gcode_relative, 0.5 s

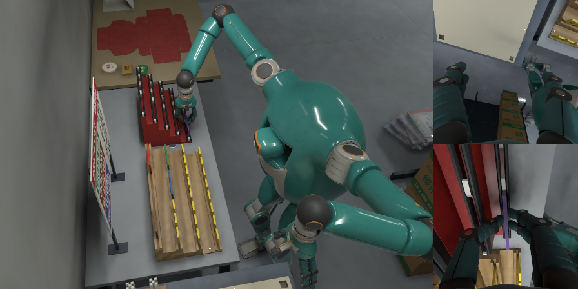R 284 -446 849, -1 -2 -100, -97 25 1, 0, tips 0 -9 145, 12 8 146, -12 9 146. L 332 407 1154, 0 0 -100, 0 -100 0, 126, tips 0 75 145, 12 -74 147, -12 -74 147. Base. Camera 717 689 2083, -30 -58 -76, -90 42 4

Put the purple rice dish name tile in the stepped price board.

T1 G91 G1 X0.2 Y-0.6 Z-3.0 A0.0 B0.0 C0.0 S0.4
